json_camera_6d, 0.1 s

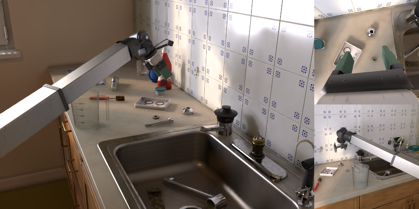R 30 -136 1487, 56 72 40, 35 23 -91, 75. Camera 603, 0 -93 -36
{"arm": {"position": [0.030, -0.136, 1.487], "rotation": [0.749, -0.650, 0.125, 0.352, 0.231, -0.907], "gripper": 0.075}}

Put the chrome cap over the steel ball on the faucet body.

{"arm": {"position": [0.075, -0.112, 1.488], "rotation": [0.806, -0.571, 0.157, 0.362, 0.266, -0.893], "gripper": 0.075}}
